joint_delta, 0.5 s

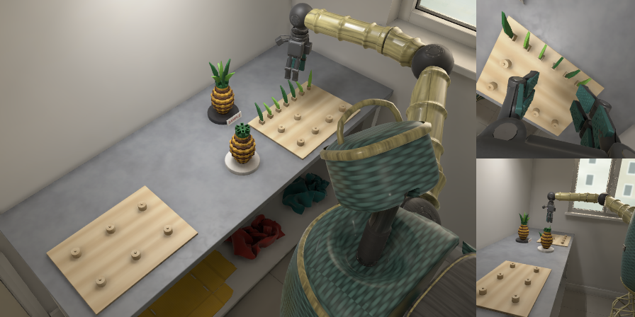R joints 124 60 51 76 -71 -85 -14, 796 -610 959, 0 2 -100, 40 -92 -2, 65. Torso joints 532. Base. Camera -132 499 1997, 51 -45 -73, -66 -75 -1

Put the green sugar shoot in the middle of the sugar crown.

R446469479332531516517500 B500500500
